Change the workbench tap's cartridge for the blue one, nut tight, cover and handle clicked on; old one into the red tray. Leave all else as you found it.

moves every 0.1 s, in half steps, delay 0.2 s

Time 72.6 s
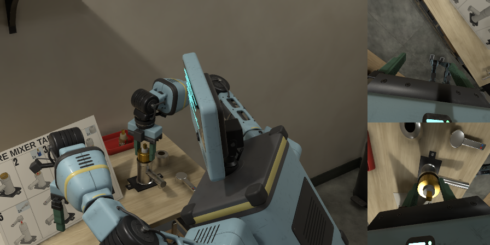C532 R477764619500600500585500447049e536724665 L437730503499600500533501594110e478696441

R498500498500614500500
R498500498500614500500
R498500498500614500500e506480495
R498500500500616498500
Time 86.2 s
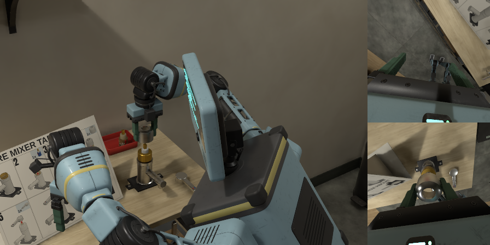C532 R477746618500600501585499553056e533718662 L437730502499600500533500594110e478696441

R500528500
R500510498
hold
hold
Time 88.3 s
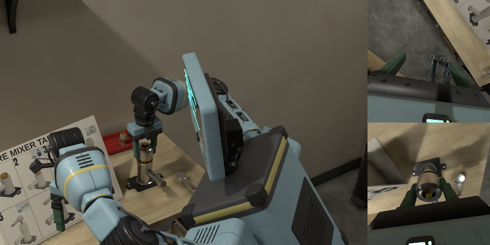C532 R477762618500600500584500554056e534726666 L437730502499600500533500594110e478696441

R500510500
R500510500
R500512500
R500512500
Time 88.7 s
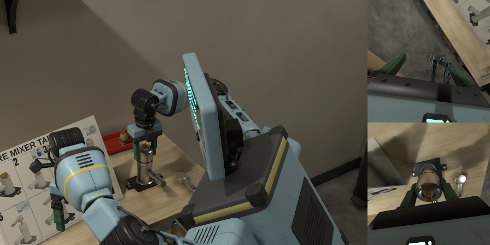C532 R477764618500600500584500554056e534728666 L437730503499600500533501594110e478696441

R500516500
R500518500
R500522500
R500526500
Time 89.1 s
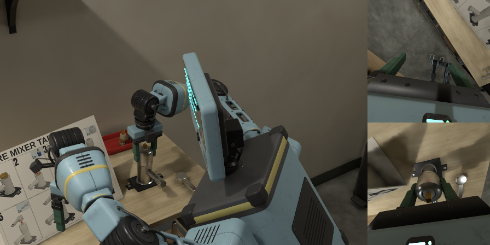C532 R477765619500600499584501554056e534728666 L437730502499600500533501594110e478696441

R500500500
hold
hold
hold
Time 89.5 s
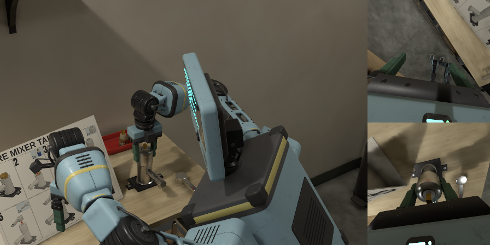C532 R477766619500600500584500554056e534729666 L437730502499600500533501594110e478696441

hold
hold
R500494498
R500492498
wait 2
R502494498500500500520
R502498498
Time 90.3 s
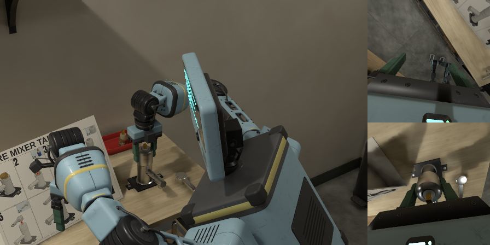C532 R477766619500600500584500554056e534728666 L436730503499600500533501594110e478696441

hold
hold
hold
hold
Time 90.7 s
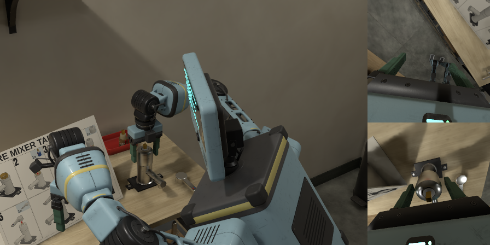C532 R477765618500600500584501554076e534728666 L437730502499600500533501594110e478696441

hold
hold
R498474502
R498444502
R500422500
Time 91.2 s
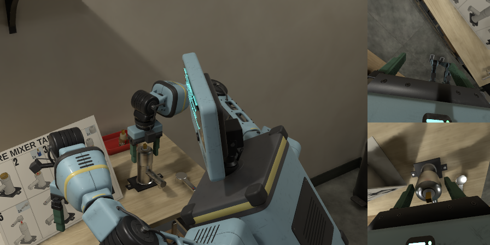C532 R477765618500600500584500554076e534728666 L437730503499600500533501594110e478696441

R504414500
R523432504e511462493
R543462505502500500488
R568502511
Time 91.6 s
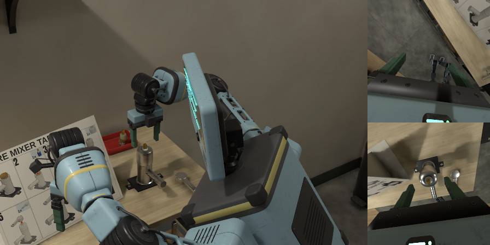C532 R478748619500600499584501554076e533722664 L437730502499600500533501594110e478696441

R584532513
R588550512
R582562511
R569576508498502498500e566536531
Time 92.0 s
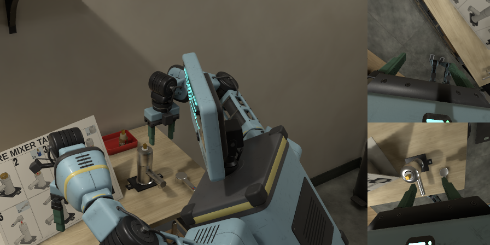C532 R493750621499600501584500554064e543722669 L437730503499600500533500594110e478696441

R555588506
R537592504
R521590504
R510574501
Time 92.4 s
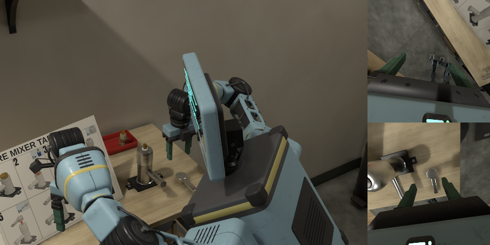C532 R506765622500600500585500553064e557730676 L437730503499600500533500594110e478696441

R504554500
R502530500
R500510500
hold
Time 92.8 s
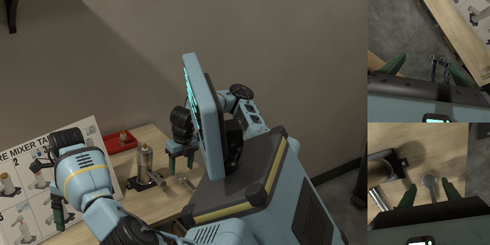C532 R509782623500600500585500553064e561738678 L437730503499600500533500594110e478696441

hold
R500500500
hold
R500504500
R500518500
R500530500
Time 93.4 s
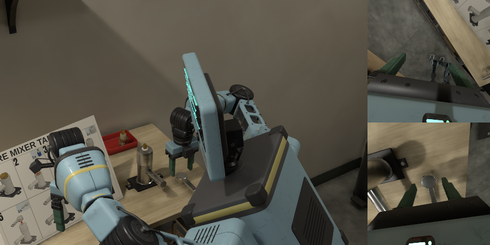C532 R509783623500600500585500553064e561739678 L437730503499600500533501594110e478696441

R502534500e504506502
R502532500
R500520500
R500508500500500500460
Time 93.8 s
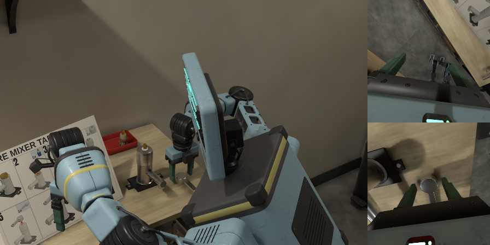C532 R509789623500600500585500553064e562740678 L437730503499600500533501594110e478696441

R500502500500498500460
R500500500500496500460
R500500500500498500460
R500500500500500500490
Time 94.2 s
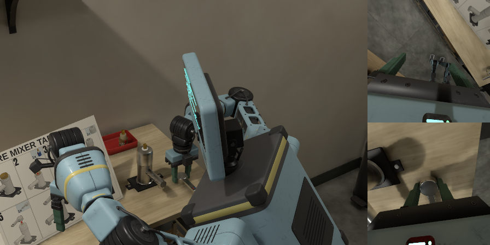C532 R509791623500600500584500554043e562741678 L437730503499600500533501594110e478696441

R500500500500500500490
R500500500500500500490
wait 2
R500472500
R500442500
R496416498
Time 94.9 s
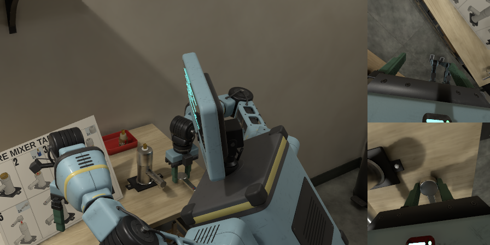C532 R509790623501600500584500555043e562741678 L437730503499600500533501594110e478696441

R490402499
R475400497e470454487
R461404496e460448480
R445410494
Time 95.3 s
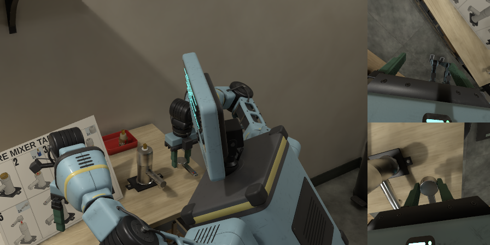C532 R508771622500600500584500555043e560735677 L437730503499600500533501594110e478696441

R431420492
R420430491502498500500
R416440489
R422456491e441472460
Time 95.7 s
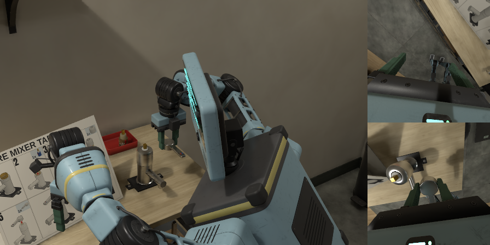C532 R495752621501600500584500555043e548725672 L437730503499600500533501594110e478696441

R431474492500500502500e456478467
R451502495
R474526499
R490526501
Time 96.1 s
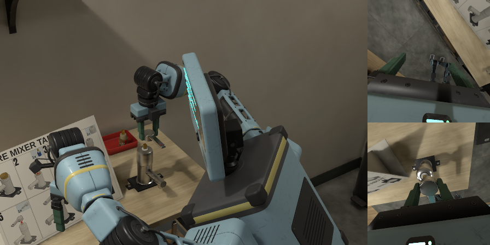C532 R479744619501600500583499555043e535719663 L437730502499600500533501594110e478696441

R498512500
hold
hold
hold
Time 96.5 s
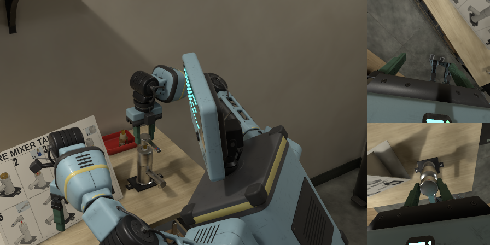C532 R476748619500600500583500555043e533721663 L437730503499600500533501594110e478696441

hold
R502504500500498500500
R502508500
R500510500
R500508500
R500508500
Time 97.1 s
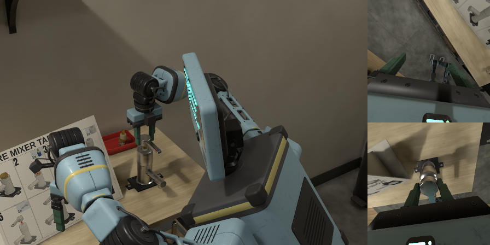C532 R477749619500600500583500556043e533721663 L437730503499600500533501594110e478696441

R500510500
R500510500
R500510500
R500510500
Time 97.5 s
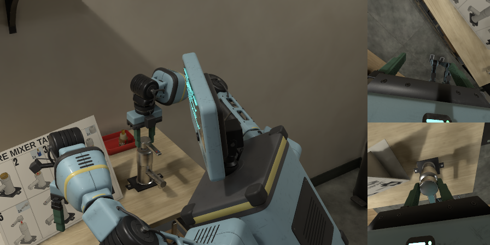C532 R477751619500600500583500556043e533722663 L437730503499600500533501594110e478696441

R500510500
R500510500
R500510500
R500514500
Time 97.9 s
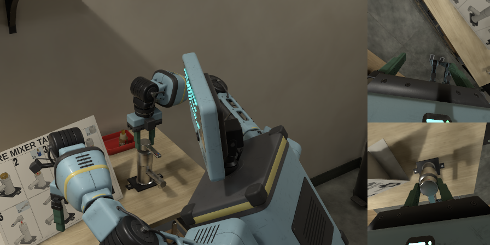C532 R476754619500600500583500556043e533723664 L437730503499600500533501594110e478696441

R500518500
R500522500
R498500500500500500500
hold
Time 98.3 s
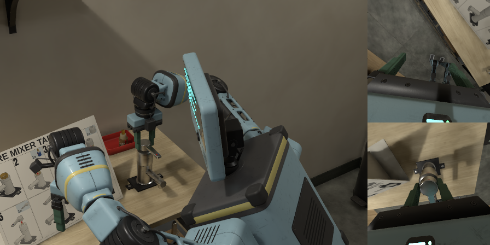C532 R477754619499600500583500556043e533724664 L437730502499600500533501594110e478696441

hold
hold
hold
hold
R500496500
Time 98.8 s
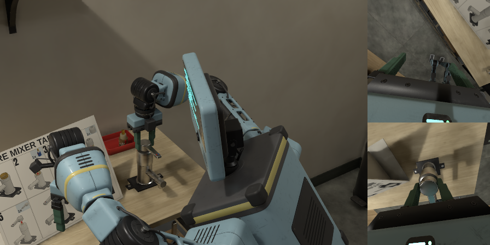C532 R477754619500600500583500556043e533724664 L437730503499600500533501594110e478696441

R500494500
hold
hold
R500496500500500500521
R500498500
R500500500
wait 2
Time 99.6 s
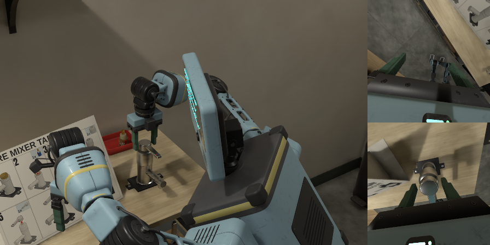C532 R477753619499600500583500556064e533724664 L437730503499600500533501594110e478696441

hold
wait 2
R500472500
R502444500
R512426497
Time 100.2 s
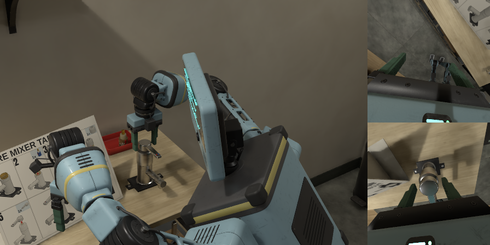C532 R477753619500600500583500556064e533724664 L437730503499600500533501594110e478696441

R527428493
R555450488e527474505
R579480483e542484517
R575494486
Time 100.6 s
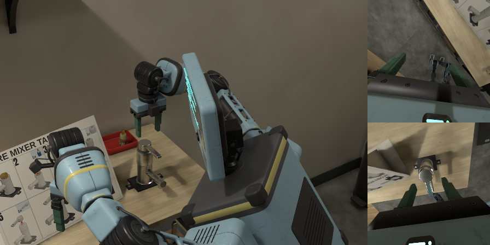C532 R481738618499600500583501556064e534718662 L436730502499600500533501594110e478696441

R557498488
R531502492
R512502497
hold
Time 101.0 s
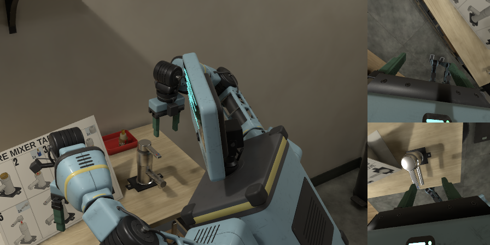C532 R494737615499600500583501556064e541716665 L437730503499600500533500594110e478696441

hold
hold
hold
hold
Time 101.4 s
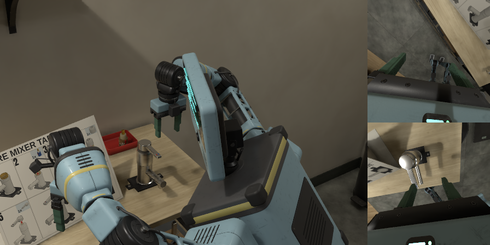C532 R496737614500600500583500556064e542716666 L437730503499600500533501594110e478696441

hold
hold
hold
hold
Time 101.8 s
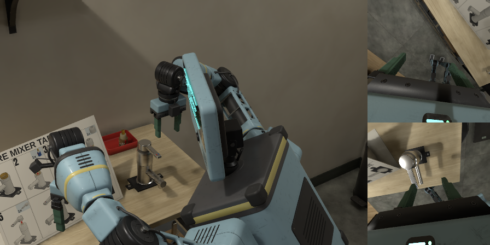C532 R496737614500600500583500556064e542716666 L437730503499600500533501594110e478696441

done
